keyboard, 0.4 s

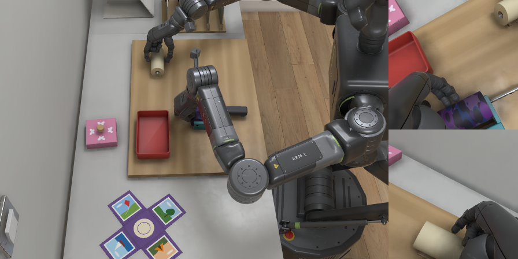R -79 1108 1070, -7 97 -25, -99 -9 -5, 32, tips 15 14 124, 15 80 126, 6 43 74, -10 41 66, -21 39 60. L 52 1110 860, 45 85 26, 88 -47 1, 50, tips 15 -15 124, 24 -80 126, 6 -79 125, -10 -41 66, -21 -39 59. Camera 1160, 3 82 57, 100 -4 0

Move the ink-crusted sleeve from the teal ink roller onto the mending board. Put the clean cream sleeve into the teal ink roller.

R> a1 f2 x21 thumb 0 6 0 index 0 -9 -1 L> d1 f1 w1 x24 thumb 0 -5 0 index 0 6 0 middle 0 6 0
